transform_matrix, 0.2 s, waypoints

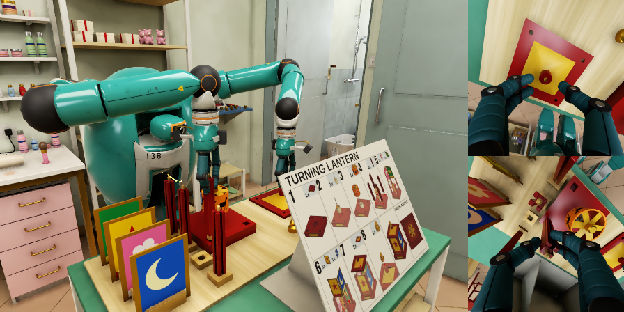R 471 -58 187, 1 0 -100, -65 76 -1, 14, tips 0 -16 146, 12 14 147, -12 16 147. L 414 281 92, 0 0 -100, 37 -93 0, 38, tips 0 28 145, 12 -27 147, -12 -27 146. Base. Camera 1000 -416 459, -74 61 -30, 64 77 -1
right matrix: -0.759 -0.651 0.007 0.471 -0.651 0.759 -0.002 -0.058 -0.004 -0.006 -1.000 0.187; gripper: 0.014; thumb: 0.000 -0.016 0.146; index: 0.012 0.014 0.147; middle: -0.012 0.016 0.147
left matrix: 0.929 0.369 -0.002 0.414 0.369 -0.929 0.003 0.281 -0.001 -0.004 -1.000 0.092; gripper: 0.038; thumb: 0.000 0.028 0.145; index: 0.012 -0.027 0.147; middle: -0.012 -0.027 0.146
base: 0.000 0.000 0.000

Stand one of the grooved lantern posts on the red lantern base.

right matrix: -0.758 -0.652 0.006 0.470 -0.652 0.758 -0.002 -0.058 -0.004 -0.006 -1.000 0.182; gripper: 0.000; thumb: 0.000 -0.007 0.143; index: 0.012 0.007 0.144; middle: -0.012 0.009 0.144
left thumb: 0.000 0.028 0.146
